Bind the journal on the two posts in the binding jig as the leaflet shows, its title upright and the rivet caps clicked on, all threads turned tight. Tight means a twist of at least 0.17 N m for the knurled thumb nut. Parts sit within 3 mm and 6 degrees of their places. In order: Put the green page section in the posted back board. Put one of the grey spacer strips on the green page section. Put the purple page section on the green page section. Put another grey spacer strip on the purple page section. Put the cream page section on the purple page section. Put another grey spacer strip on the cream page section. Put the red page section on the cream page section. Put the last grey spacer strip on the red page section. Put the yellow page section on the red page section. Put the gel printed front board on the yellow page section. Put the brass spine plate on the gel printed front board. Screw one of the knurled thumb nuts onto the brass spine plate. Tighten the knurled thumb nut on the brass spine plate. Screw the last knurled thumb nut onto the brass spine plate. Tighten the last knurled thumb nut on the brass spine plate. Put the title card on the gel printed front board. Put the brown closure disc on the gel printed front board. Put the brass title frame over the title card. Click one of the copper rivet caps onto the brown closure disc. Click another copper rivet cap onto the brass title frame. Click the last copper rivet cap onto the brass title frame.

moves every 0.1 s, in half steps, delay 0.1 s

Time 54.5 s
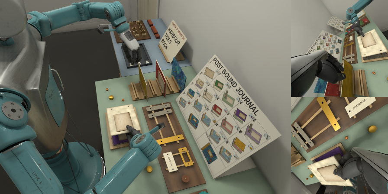C549 R486674361451520585509598483000t516540624i520554625m505554625e453643275 L487644436500600500425500566006t515464625i521443625m504443625e422616503

R500508500
R500512500
hold
hold
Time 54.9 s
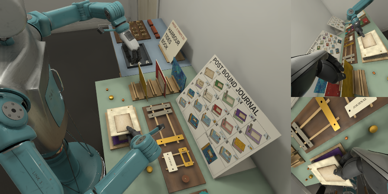C549 R486676361451520585509598482000t516540624i520554625m505554625e453644276 L487644436500600500425500566006t515464625i521443625m504443625e422616503

hold
R500512500501500498500
R500524500500500496500t503528486i499481491m500490495
R500526500496500494500t501510497i500493498m500497499
R500520500493500492500t500499500i499501500m500501500
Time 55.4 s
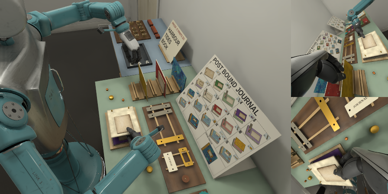C549 R486679361451521585511598482000t516539624i523554625m505554625e452645276 L487644436500600500425500566006t515464625i521443625m504443625e422616503

R500512500489500490500t500499500i498502500
R501506498485500490500t500499499i499502499m500501499
R501502498485500490500t500498499i499502499m500502499
R502502496485500490500t500495500i499505500m500505500
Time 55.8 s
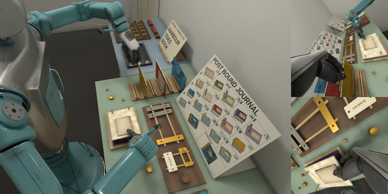C549 R486682361452531582517595474005t516537624i521557625m505556625e453644276 L487644436500600500425500566006t515464625i521443625m504443625e422616503

R504500495485502490500t499495500i500506500
R506500492484502492500i501504501m499503501
R509500482489500495500m499502500
R515500474i501499501
